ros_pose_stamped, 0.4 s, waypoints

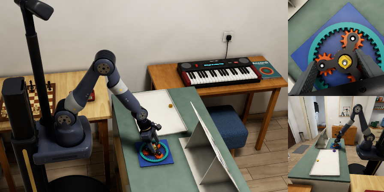R 505 -121 48, 37 -19 -91, -47 -88 0, 72. Base. Camera 140 -1382 1378, 18 77 -61, 98 -21 3
pose: {position: {x: 0.5052, y: -0.1213, z: 0.0485}, orientation: {x: 0.948, y: -0.235, z: 0.208, w: 0.050}}
gripper: {position: 0.0720}
base: {forward: 0.0000, left: 0.0000, turn_left: 0.000}

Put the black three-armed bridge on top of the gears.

pose: {position: {x: 0.5053, y: -0.1208, z: 0.0481}, orientation: {x: 0.948, y: -0.235, z: 0.208, w: 0.050}}
gripper: {position: 0.0870}
base: {forward: -0.0001, left: 0.0001, turn_left: 0.000}
